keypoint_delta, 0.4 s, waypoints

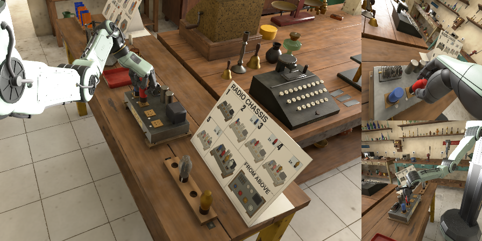R -104 729 1034, 3 100 1, 95 -3 -30, 24, tips 19 36 148, 31 79 149, 8 79 149, -13 52 68. Base. Camera 1683, 5 65 76, 100 -7 0

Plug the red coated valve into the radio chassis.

R500504501514499495486500504t501523493i499487496m500487495r500500500 B500500500
